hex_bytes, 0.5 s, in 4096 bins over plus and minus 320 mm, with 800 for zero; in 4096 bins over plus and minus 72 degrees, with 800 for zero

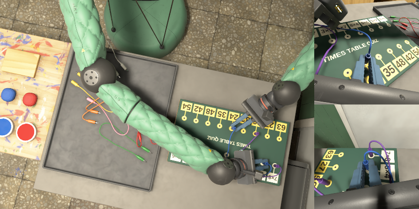R 374 1054 -79, 84 53 6, 8 0 -100, 11. L 282 1061 55, -66 54 -51, -61 0 79, 11. Base. Camera 1137, 0 99 13, 100 0 0

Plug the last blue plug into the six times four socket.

7BC800827800800800FFF7BC80182A7F87FE7F6FF4800800800
